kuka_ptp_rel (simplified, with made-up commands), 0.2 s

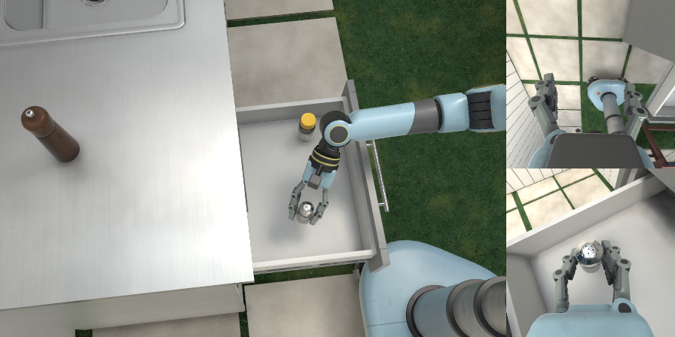R joints -3 27 90 74 -65 105, 417 -259 707, 36 66 -66, 88 -47 0, 38. L joints 54 0 61 0 -113 0, 611 241 901, -1 0 -100, 0 -100 0, 104. Torso joints 419. Camera 554 9 1853, -3 -33 -94, -99 11 -1

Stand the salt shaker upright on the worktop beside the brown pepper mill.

R: PTP_REL {A1 3.78, A2 1.00, A3 1.89, A4 -0.81, A5 -3.12, A6 4.89}
R: GRIP(26.3)
L: PTP_REL {A1 -0.04, A2 -0.01, A3 0.13, A4 -0.01, A5 -0.07, A6 0.00}
